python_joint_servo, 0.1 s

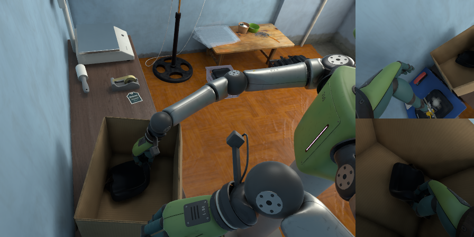R joints 74 -8 -85 44 64 -66 44, 625 135 89, -32 2 -95, 92 23 -31, 0, tips 19 44 121, 21 61 124, 4 55 126, -13 58 123, -30 59 111. L joints 3 104 22 112 87 -81 46, 453 452 442, 0 0 -100, -94 -34 0, 96, tips 15 12 123, 21 -106 124, 4 -106 125, -13 -107 122, -28 -104 102. Camera 462 607 925, 10 -66 -74, -96 -25 9
right.servo_j([1.287, -0.144, -1.477, 0.771, 1.120, -1.157, 0.762])
right.gripper.move(0.000)
right.move_thumb(0.019, 0.044, 0.121)
right.move_index(0.021, 0.061, 0.124)
right.move_middle(0.004, 0.055, 0.126)
right.move_ring(-0.013, 0.058, 0.123)
right.move_little(-0.030, 0.059, 0.111)
left.servo_j([0.044, 1.819, 0.392, 1.959, 1.510, -1.414, 0.807])
left.gripper.move(0.096)
left.move_thumb(0.015, 0.012, 0.123)
left.move_index(0.021, -0.106, 0.124)
left.move_middle(0.004, -0.106, 0.125)
left.move_ring(-0.013, -0.107, 0.122)
left.move_little(-0.028, -0.104, 0.102)

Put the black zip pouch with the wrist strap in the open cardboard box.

right.servo_j([1.289, -0.144, -1.477, 0.772, 1.120, -1.160, 0.763])
right.gripper.move(0.058)
right.move_thumb(0.014, 0.007, 0.124)
right.move_index(0.021, 0.085, 0.125)
right.move_middle(0.004, 0.085, 0.125)
right.move_ring(-0.012, 0.082, 0.122)
right.move_little(-0.029, 0.083, 0.110)
